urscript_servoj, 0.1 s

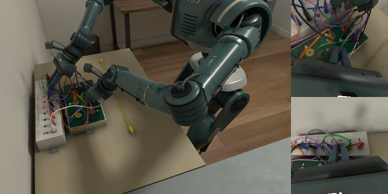R joints 86 30 -106 90 -139 49 75, 627 -99 80, 70 13 -70, 18 -98 -1, 10. L joints 75 34 -100 106 -136 38 42, 495 -6 53, 46 -55 -70, -77 -64 0, 10. Torso joints 369. Base. Camera 539 736 634, -27 -72 -64, -94 35 -1
servoj([1.5034, 0.5161, -1.8562, 1.5629, -2.4323, 0.8630, 1.3101]) # right
rq_move(232) # right
servoj([1.3147, 0.5852, -1.7383, 1.8466, -2.3778, 0.6634, 0.7346]) # left
rq_move(232) # left
set_torso([0.369])
set_base([0.000, 0.000, 0.0000])

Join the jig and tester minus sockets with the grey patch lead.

servoj([1.4769, 0.4984, -1.8696, 1.5232, -2.4023, 0.8444, 1.2862]) # right
rq_move(255) # right
servoj([1.3039, 0.5676, -1.7597, 1.8114, -2.3514, 0.6674, 0.7136]) # left
rq_move(255) # left
set_torso([0.368])
set_base([0.000, 0.000, 0.0001])
